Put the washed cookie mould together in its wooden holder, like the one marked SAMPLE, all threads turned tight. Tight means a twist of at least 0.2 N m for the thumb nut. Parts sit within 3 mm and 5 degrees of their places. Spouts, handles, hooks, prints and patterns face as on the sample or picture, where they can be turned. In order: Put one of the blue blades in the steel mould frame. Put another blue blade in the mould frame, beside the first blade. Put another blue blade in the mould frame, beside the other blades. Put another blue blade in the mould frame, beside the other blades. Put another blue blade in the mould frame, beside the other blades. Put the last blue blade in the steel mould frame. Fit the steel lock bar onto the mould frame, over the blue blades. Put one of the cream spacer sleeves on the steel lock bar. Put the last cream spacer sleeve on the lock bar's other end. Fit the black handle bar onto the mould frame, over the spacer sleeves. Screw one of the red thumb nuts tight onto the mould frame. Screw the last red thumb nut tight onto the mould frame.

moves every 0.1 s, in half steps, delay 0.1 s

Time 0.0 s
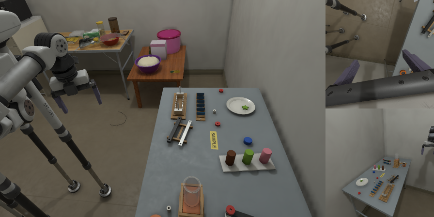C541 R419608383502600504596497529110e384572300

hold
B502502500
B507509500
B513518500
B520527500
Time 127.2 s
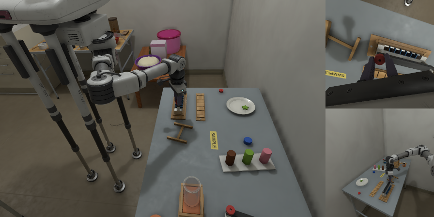C541 R506664448500600500488500599025e438595390

R500500500498616501500
R500500500498618501500
R500500500499618498500
R500500500497618499500
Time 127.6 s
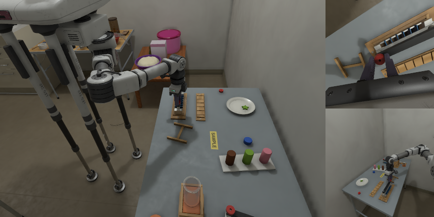C541 R506664448500600500564500577025e438594390

R500500500498618501500
R500500500498618501500
R500500500498618501500e503494501
R500500500498616501500
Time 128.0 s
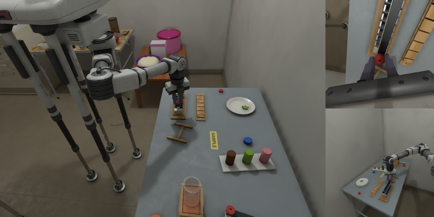C541 R506664448500600500599500516025e438592390

R500500500500616500500
R500500500500618500500
R500500500498618501500
R500500500498618501500
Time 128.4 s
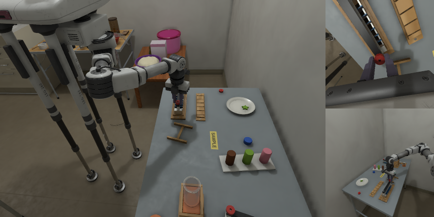C541 R507664448500600500573500432025e438589391

R500500500498618501500
R500500500499618498500e502492504
R500500500498618501500
R500500500500618500500
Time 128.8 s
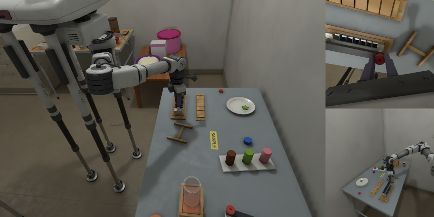C541 R506664448499600500500500400025e439587391

R500500500497618499500
R500500500497618499500
R500500500498618501500
R500500500500618500500
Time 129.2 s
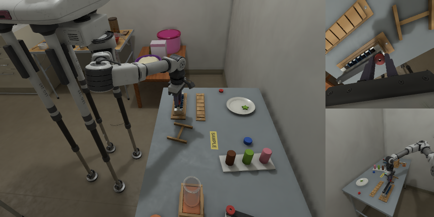C541 R507664448500600500427500432025e439584392

R500500500498618501500
R500500500498618501500e502486504
R500500500498618501500
R500500500498614501500
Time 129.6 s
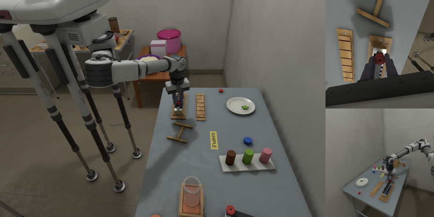C541 R507664448500600500400500506025e439581393

R500500500498600501500
R500500500500580500500
R500500500500546500500
R500500500500518500500
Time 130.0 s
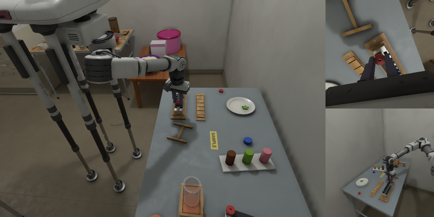C541 R507664448500600500413500550025e440577394

hold
hold
R500500500500498500511
hold
R500500500500498500500
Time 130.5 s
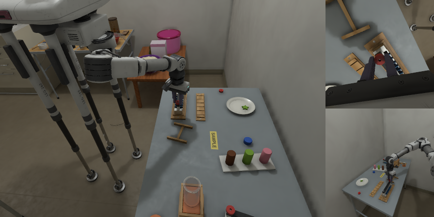C541 R507664448500600500414500550029e440577394

R500500500500494500500
R500500500500474500500
R500500500500450500500
R500500500500422500500
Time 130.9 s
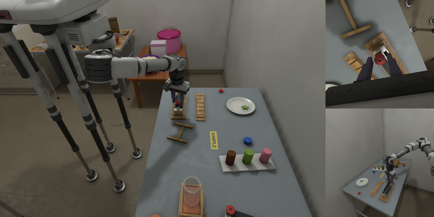C541 R507664448500600500408500540036e440578394

R500500500500398500500
R500500500501386502500e497526490
R500500500501382502500
R499500498500382500500
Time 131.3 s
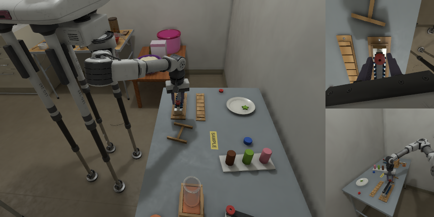C541 R506664448499600500404499472036e439582393

R500500500502382499500
R500500500502384499500
R500502500500384500500
R500502500500382500500
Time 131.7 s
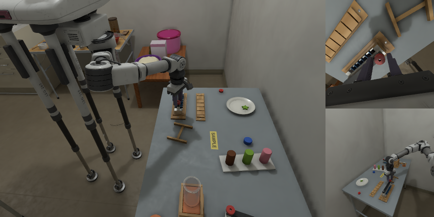C541 R506664448500600500464500407036e439585392

R500500500500382500500
R500498500502382499500
R500500500503382501500e498518496
R500500500501382502500
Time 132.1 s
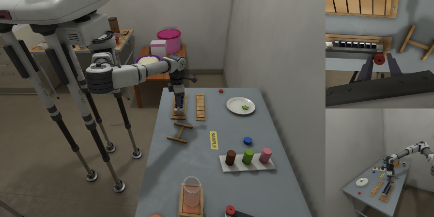C541 R506664448500600500534500406036e438588391

R500500500500382500500
R500500500500382500500
R500500500502382499500
R501500502502384499500
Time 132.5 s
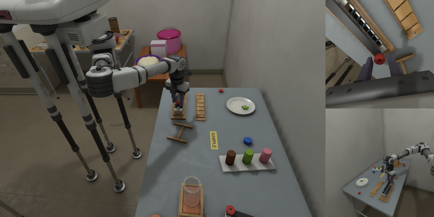C541 R506664448500600500592500461036e438590391

R500500500500384500500e498518496
R500500500500382500500
R500500500501382502500
R500500500501382502500
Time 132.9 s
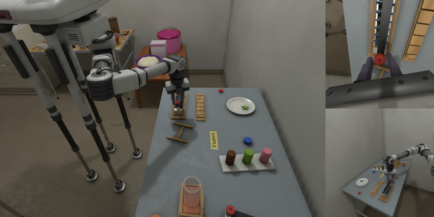C541 R506664448500600500587500549036e438593390

R500500500500382500500
R500500500502382499500
R500500500500382500500
R500500500500382500500
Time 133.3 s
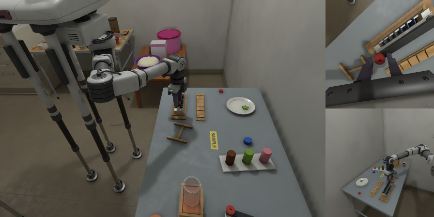C541 R506664448500600500534500594036e438595390

R500500500500386500500
R500500500501400502500
R500500500501422502500
R500500500500454500500
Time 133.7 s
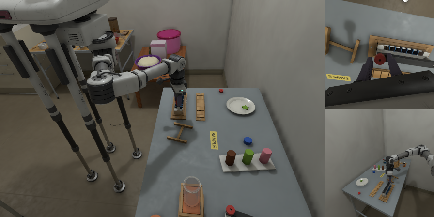C541 R506664448500600500456500590036e438595390

R500500500
hold
R500500500500500500500
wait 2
R500500500500502500464
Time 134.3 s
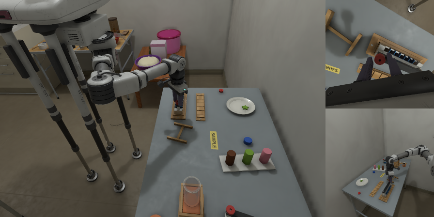C541 R506664448500600500449500586036e438596390

hold
R500500500500502500500
R500500500500506500500
R500500500500526500500e500504500
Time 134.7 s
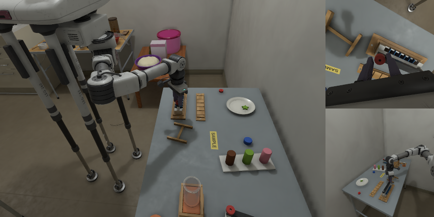C541 R506664448500600500451500587026e438596390

R500500500500548500500
R500500500500578500500
R500500500500602500500
R500500500500616500500
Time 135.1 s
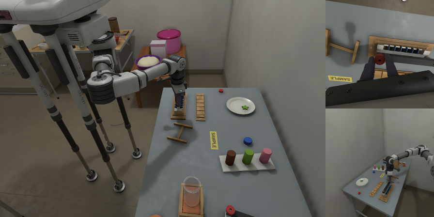C541 R506664448500600500498500600026e438595390

R500500500498618501500
R500500500498618501500e503496501
R500500500498618501500
R500502500497618499500
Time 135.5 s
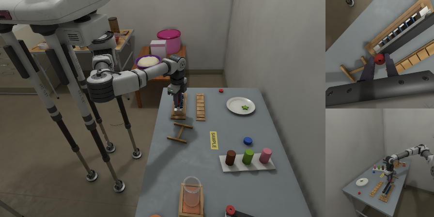C541 R506664448500600501578500562026e438594390

R500500500498616501500
R500500500498616501500
R502500499498618501500
R500502500498618501500
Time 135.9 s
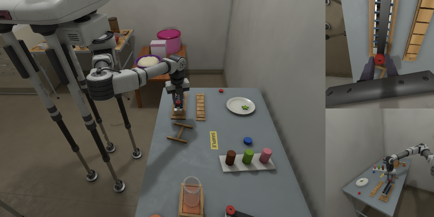C541 R507664448500600500600500496026e438591390

R500502500498618501500
R499502498498618501500e504492503
R499502498498618501500
R499502498498618501500
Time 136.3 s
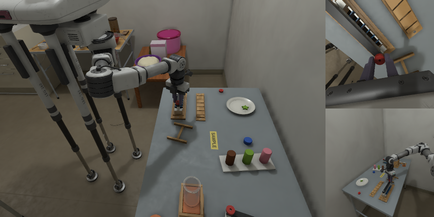C541 R507664448500600500566500424026e438589391

R500502500498618501500
R500502500498618501500
R500500500498616501500
R500500500498616501500
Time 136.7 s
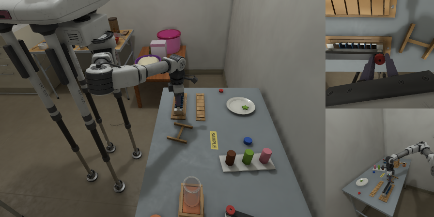C541 R506664448500600500490500400026e439586391

R500500500498618501500e501490502
R500500500498618501500
R500500500498618501500
R500500500498618501500
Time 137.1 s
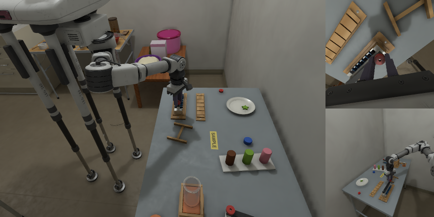C541 R507664448500600501421500439026e439584392

R500502500498618501500
R500502500498618501500
R500502500498614501500
R500502500498600501500e504486504
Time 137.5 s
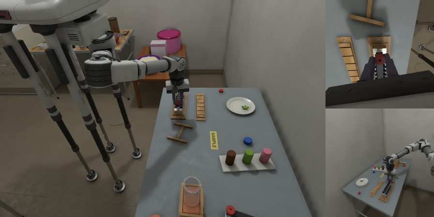C541 R506664448500600501401500515026e439580393

R500502500498580501500
R500502500498546501500
R500502500498518501500
hold
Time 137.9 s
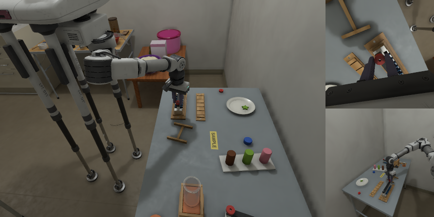C541 R506664448500600500414500551026e440578394

hold
R500500500500498500510
hold
R500500500500496500500
R500500500501492502500
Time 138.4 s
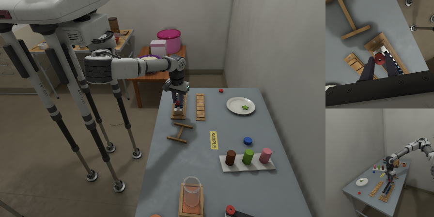C541 R506664448500600500413500550036e440578394

R500500500501476502500
R500500500500454500500
R500500500500424500500
R500500500500400500500
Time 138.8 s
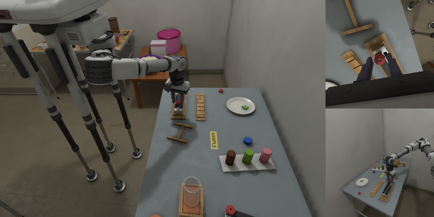C541 R506664448500600500402500521036e440579393

R502500499502388499500
R500500500502386499500e497524495
R500500500500386500500
R500500500500386500500
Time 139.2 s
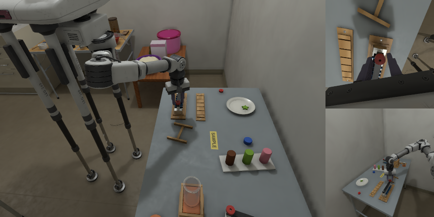C541 R506664448500600500411500455036e439583392

R500500500500386500500
R500502500500386500500
R500500500500386500500
R500500500501386502500
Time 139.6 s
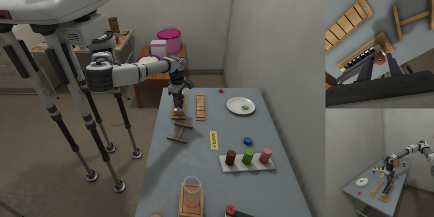C541 R507665448500600499469499405036e439586392

R500500500503386501500e498518496
R500500500503386501500
R500500500502386499500
R500500500500386500500
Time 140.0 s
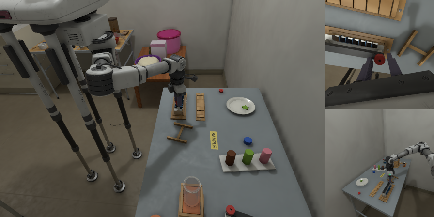C541 R507664448500600500546500411036e439589391

R500500500500384500500
R500500500500384500500e498518496
R500500500502386499500
R500500500503386501500
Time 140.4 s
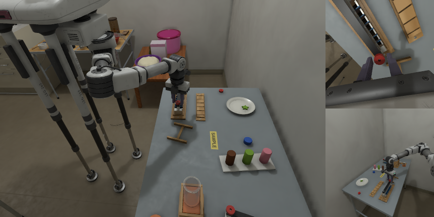C541 R506664448500600500598500481036e438592390

R500500500500386500500
R500500500500386500500
R500500500500386500500
R500500500501386502500
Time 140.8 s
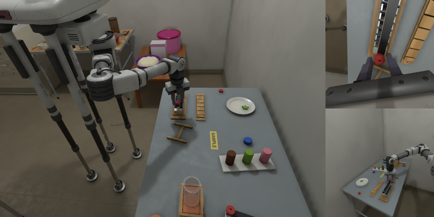C541 R506664448500600500583500556036e438593390

R500500500500386500500
R500500500500388500500
R500500500500402500500
R500500500501422502500
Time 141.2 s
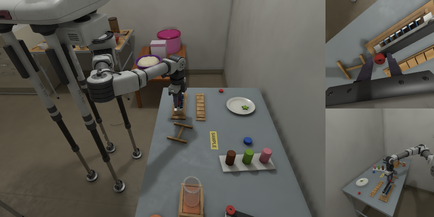C541 R506664448500600500522500598036e438594390

R500500500501454502500
hold
hold
R500500500500500500500
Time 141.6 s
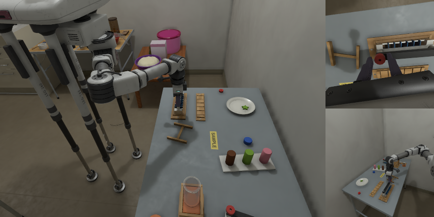C541 R506664448500600500501500600036e438595390

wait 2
R500500500500502500464
hold
R500500500500502500500
R500500500500506500500
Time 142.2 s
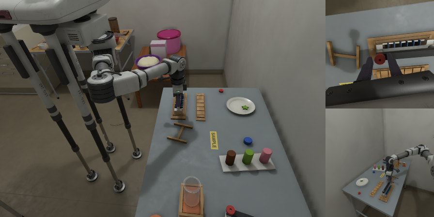C541 R506664448500600500502500600027e438595390

R500500500500524500500e496506497
R500500500500546500500
R500502500500574500500
R500502500499596498500
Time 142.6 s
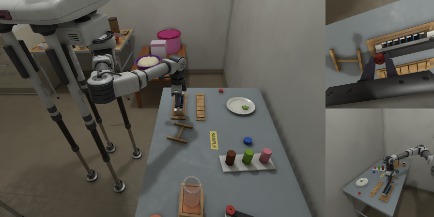C541 R506664448500600500531500595024e438595390

R500502500499608498500
R500502500498610501500
R500502500498610501500
R500502500498610501500
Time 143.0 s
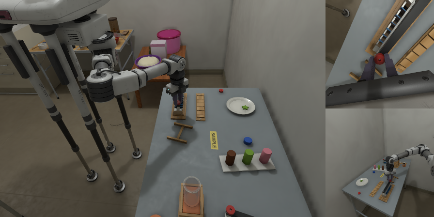C541 R506664448500600500592500539024e438593390

R500502500498610501500
R501502502498610501500e502496499
R501502502498610501500
R501502502498610501500
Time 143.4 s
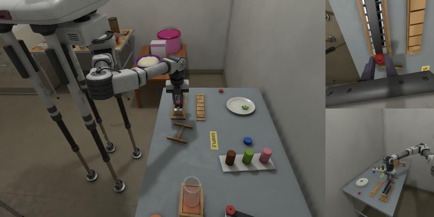C541 R506664448500600500594500465024e438592390

R500502500498610501500
R500502500498610501500
R500502500498602501500
R500502500498592501500
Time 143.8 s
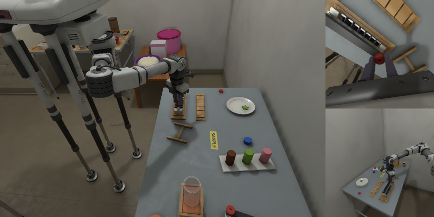C541 R506664448500600500553500415024e439589391

R500502500499578498500
R500502500499568498500
R502502499500556500500
R502502499498548501500
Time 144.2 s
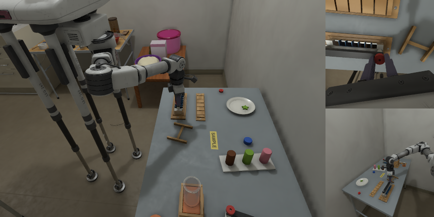C541 R506664448500600500504500400024e439587391

R502502499500538500500
R502502499500532500500
R502502499500520500500
R502502499500512500500
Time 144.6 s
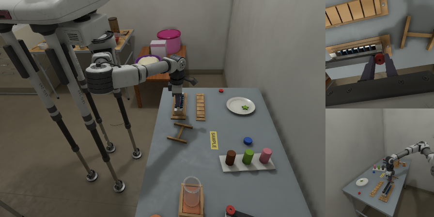C541 R506664448500600500487500401024e439586391

hold
R500502500500506500500
R500502500500506500500
hold
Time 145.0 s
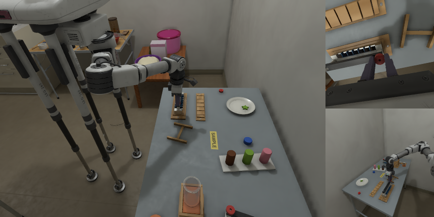C541 R506664448500600500484500401024e439586391

R502502499500504500500
hold
R502502499500504500500
hold
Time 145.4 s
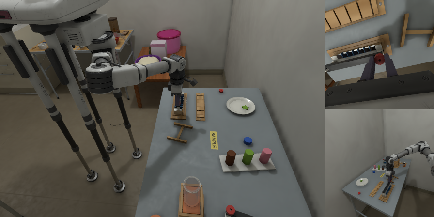C541 R506664448500600500482500402024e439586391

hold
R502502499500504500500
hold
hold
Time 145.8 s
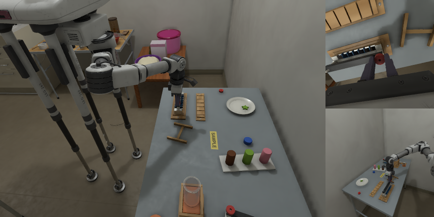C541 R506664448499600500481500402024e439586392

R500500500500500500500
hold
hold
hold
R500500500500500500514
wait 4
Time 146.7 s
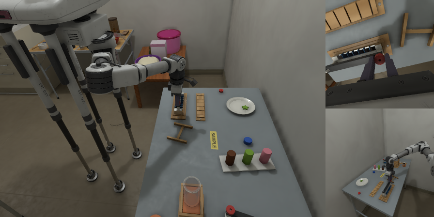C541 R506664448500600500481500402038e439586391

hold
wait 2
R502492499
R503484501500500500510
R513476509499496498500
